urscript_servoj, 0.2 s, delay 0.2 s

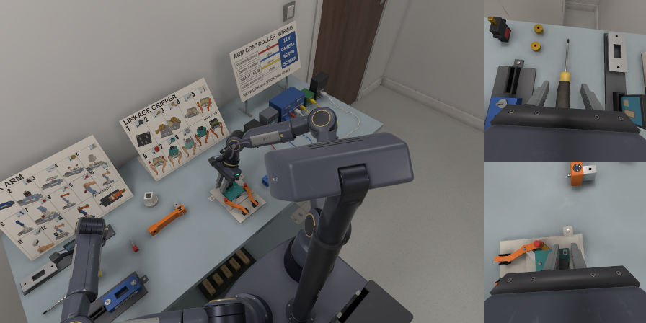R joints 36 54 57 96 137 -55 -56, 497 -106 45, 0 47 -88, 100 -1 0, 23. L joints 52 62 71 83 70 -100 114, 528 472 57, 0 57 -82, 100 0 0, 62. Torso joints 498. Base. Camera -112 228 1007, 52 -39 -76, -66 -75 -6
servoj([0.6294, 0.9344, 0.9888, 1.6737, 2.3879, -0.9578, -0.9799]) # right
rq_move(202) # right
servoj([0.9079, 1.0837, 1.2443, 1.4428, 1.2294, -1.7456, 1.9836]) # left
rq_move(110) # left
set_torso([0.498])
set_base([0.000, 0.000, 0.0000])

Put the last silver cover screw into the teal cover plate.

servoj([0.6215, 0.9046, 1.0054, 1.6425, 2.4069, -1.0071, -0.9786]) # right
set_base([0.000, 0.000, -0.0001])
